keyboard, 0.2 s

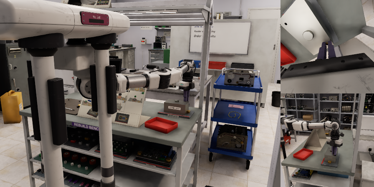R 300 418 1471, 0 100 -1, 71 0 70, 7. Base. Camera 514, 0 25 97, 100 -1 0

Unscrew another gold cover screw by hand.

> d1 q26 x7
